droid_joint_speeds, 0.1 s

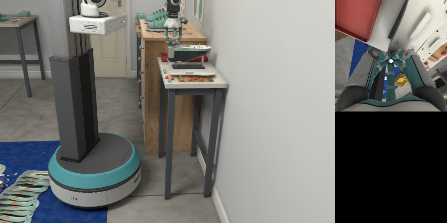R joints -33 26 120 1 33 129, 442 257 971, 0 0 -100, -11 -99 0, 15, tips 0 -15 146, 15 -4 145, 8 13 146, -9 12 146, -14 -5 146. Torso joints 772. Camera 830 -1531 1379, -20 88 -43, 97 23 3

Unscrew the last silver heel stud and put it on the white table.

[0.00, 0.02, -0.02, 0.00, 0.01, -1.93, 1.00, 0.000, 0.000, 0.000, 0.000, 0.000, 0.000, -0.004, -0.011, -0.005, 0.000, 0.000, 0.000, 0.000, 0.000, 0.000, 0.000]
